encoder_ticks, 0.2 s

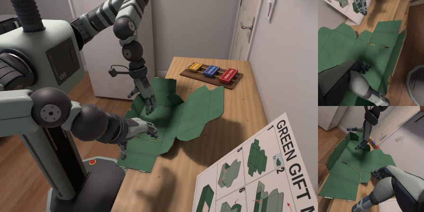R joints 140 66 40 117 34 -22 -92, 455 -223 982, 5 10 -99, 49 86 11, 81, tips 13 -11 103, 18 89 104, 3 89 105, -11 90 102. L joints 118 14 74 115 65 -8 -11, 386 5 943, -38 12 -92, -84 36 40, 81, tips 12 10 103, 18 -89 104, 3 -90 105, -11 -90 102. Torso joints 707. Base. Camera 611 -583 1399, -19 78 -60, 98 22 -4
3639,2803,2503,3374,2438,1795,999,81,13,-11,103,18,89,104,3,89,105,-11,90,102,3393,2208,2885,3352,2789,1959,1926,81,12,10,103,18,-89,104,3,-90,105,-11,-90,102,707,0,0,2048

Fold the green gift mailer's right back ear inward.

3639,2803,2503,3374,2438,1795,1000,81,13,-10,103,18,89,104,4,89,105,-10,90,102,3390,2203,2883,3355,2795,1963,1958,81,12,10,103,18,-88,104,3,-89,105,-10,-89,103,707,0,0,2048
